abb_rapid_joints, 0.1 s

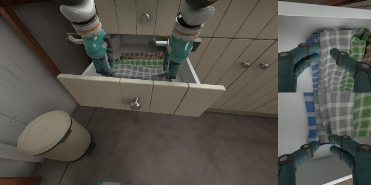R joints 110 45 -105 113 56 -64 104, 475 -66 683, 31 0 -95, 95 2 31, 18, tips 0 -18 145, 12 17 146, -12 17 147. L joints 111 60 -112 121 -130 57 103, 469 160 685, 32 0 -95, 95 0 32, 18, tips 0 18 146, 12 -17 146, -12 -17 147. Torso joints 375. Base. Head 7 49. Camera 172 9 895, 65 8 -75, 12 -99 0
T_ROB_R: MoveAbsJ [109.8,44.6,-104.5,112.6,56.1,-64.1,103.6], vmax, fine, tool0;
T_ROB_R: g_MoveTo 18.1;
T_ROB_R: Set_thumb [0.0,-18.4,145.5];
T_ROB_R: Set_index [11.5,17.0,146.4];
T_ROB_R: Set_middle [-11.5,16.7,146.6];
T_ROB_L: MoveAbsJ [110.7,59.9,-111.8,121.4,-130.1,57.3,102.9], vmax, fine, tool0;
T_ROB_L: g_MoveTo 18.0;
T_ROB_L: Set_thumb [0.0,18.3,145.7];
T_ROB_L: Set_index [11.5,-16.9,146.2];
T_ROB_L: Set_middle [-11.5,-16.7,146.7];
Set_torso [375.1];
Set_base [0.0,0.0,0.0];
Set_head [6.9,48.7];

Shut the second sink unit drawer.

T_ROB_R: MoveAbsJ [112.4,45.8,-104.4,113.5,61.5,-63.3,101.5], vmax, fine, tool0;
T_ROB_R: g_MoveTo 17.9;
T_ROB_R: Set_thumb [0.0,-18.8,145.7];
T_ROB_R: Set_index [11.5,16.9,146.7];
T_ROB_R: Set_middle [-11.5,16.6,146.6];
T_ROB_L: MoveAbsJ [113.6,61.1,-111.6,122.2,-123.3,57.1,99.2], vmax, fine, tool0;
T_ROB_L: g_MoveTo 18.1;
T_ROB_L: Set_thumb [0.0,18.9,145.5];
T_ROB_L: Set_index [11.5,-17.5,146.8];
T_ROB_L: Set_middle [-11.5,-17.4,146.6];
